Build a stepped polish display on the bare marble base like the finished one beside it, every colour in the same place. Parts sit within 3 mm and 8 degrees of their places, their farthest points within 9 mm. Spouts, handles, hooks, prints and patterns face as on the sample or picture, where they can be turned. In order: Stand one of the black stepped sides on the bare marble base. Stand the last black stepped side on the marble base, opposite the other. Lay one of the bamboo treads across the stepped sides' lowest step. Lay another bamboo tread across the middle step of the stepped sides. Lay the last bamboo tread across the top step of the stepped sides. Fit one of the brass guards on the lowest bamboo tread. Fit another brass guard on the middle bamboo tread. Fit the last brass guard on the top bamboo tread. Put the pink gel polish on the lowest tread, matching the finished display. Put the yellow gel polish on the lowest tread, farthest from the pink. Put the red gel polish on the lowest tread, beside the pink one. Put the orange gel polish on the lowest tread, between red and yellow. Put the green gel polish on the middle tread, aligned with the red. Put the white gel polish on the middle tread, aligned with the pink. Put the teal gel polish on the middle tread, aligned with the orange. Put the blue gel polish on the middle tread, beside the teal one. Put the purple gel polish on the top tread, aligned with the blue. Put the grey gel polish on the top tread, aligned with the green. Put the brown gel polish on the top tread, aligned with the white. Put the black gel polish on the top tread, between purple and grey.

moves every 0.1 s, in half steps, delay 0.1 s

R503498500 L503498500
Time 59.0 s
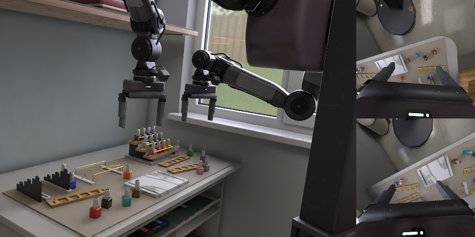C511 R521559552500600500418500443110e600532516 L477555489500600500418500443110e458432440

R501498502501500502500
R497494505505498503500
R486484515512494508500
R473472523519492513500
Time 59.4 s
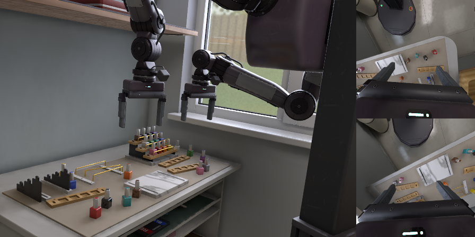C511 R520558553498600503419500442110e600532517 L477555489500600500418500443110e458432440

R461462531526488518500
R451450535532484522500
R441438532539478527500
R433428526543472529500
